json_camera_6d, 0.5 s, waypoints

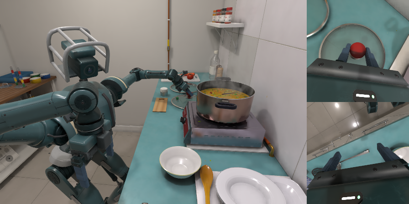R -152 178 504, 3 91 41, 32 -40 86, 110. L 258 -62 1297, 65 56 52, 37 37 -85, 44. Base. Camera 1411, -3 -91 -41
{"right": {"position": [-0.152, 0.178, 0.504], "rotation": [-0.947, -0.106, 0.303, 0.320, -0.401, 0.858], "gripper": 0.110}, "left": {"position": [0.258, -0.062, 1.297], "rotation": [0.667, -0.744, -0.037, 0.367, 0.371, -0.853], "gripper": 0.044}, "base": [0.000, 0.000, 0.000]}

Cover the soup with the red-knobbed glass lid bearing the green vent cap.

{"right": {"position": [-0.152, 0.178, 0.504], "rotation": [-0.947, -0.106, 0.303, 0.320, -0.401, 0.858], "gripper": 0.110}, "left": {"position": [0.255, -0.108, 1.276], "rotation": [0.686, -0.725, -0.063, 0.323, 0.381, -0.866], "gripper": 0.034}, "base": [0.000, 0.000, 0.000]}
